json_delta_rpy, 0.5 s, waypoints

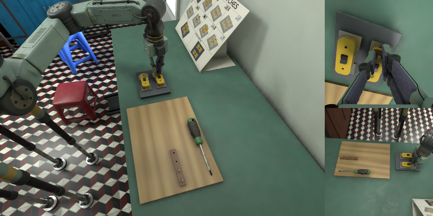R 680 217 56, 0 -1 -100, 91 42 -1, 11. Camera 651 -358 552, 5 58 -81, 99 -11 -2

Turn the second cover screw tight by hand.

{"arm": {"position": {"x": -2.5, "y": -0.7, "z": -1.5}, "rotation": {"roll": 0.2, "pitch": 0.3, "yaw": 20.9}, "grip": 0.00}}
